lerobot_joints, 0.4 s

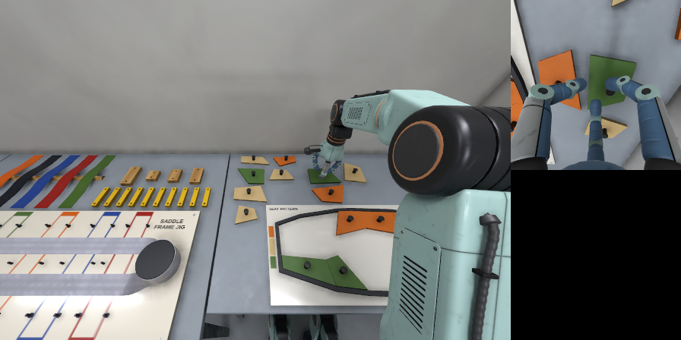R joints 7 25 80 1 63 16, 541 -61 66, 0 0 -100, 92 -39 0, 31, tips 0 -24 146, 21 12 146, -21 12 146. Torso joints 131. Base. Head 0 46. Camera 67 210 562, 70 0 -72, 0 -100 0
{"j1.pos": 6.5, "j2.pos": 24.5, "j3.pos": 80.1, "j4.pos": 1.4, "j5.pos": 63.4, "j6.pos": 15.7, "grip.pos": 22, "thumb_x.pos": 0.0, "thumb_y.pos": -23.6, "thumb_z.pos": 146.2, "index_x.pos": 20.7, "index_y.pos": 11.8, "index_z.pos": 146.5, "middle_x.pos": -20.5, "middle_y.pos": 11.6, "middle_z.pos": 146.2, "t1.pos": 131.2, "forward.pos": 0.0, "left.pos": 0.0, "turn_left.pos": 0.0, "pan.pos": 0.0, "tilt.pos": 46.0}

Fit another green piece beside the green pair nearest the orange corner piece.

{"j1.pos": 8.4, "j2.pos": 29.9, "j3.pos": 72.6, "j4.pos": 1.7, "j5.pos": 65.3, "j6.pos": 13.8, "grip.pos": 22, "thumb_x.pos": 0.0, "thumb_y.pos": -24.2, "thumb_z.pos": 146.3, "index_x.pos": 20.7, "index_y.pos": 12.0, "index_z.pos": 146.4, "middle_x.pos": -20.7, "middle_y.pos": 11.6, "middle_z.pos": 146.2, "t1.pos": 131.2, "forward.pos": 0.0, "left.pos": -0.2, "turn_left.pos": 0.0, "pan.pos": 0.0, "tilt.pos": 46.0}
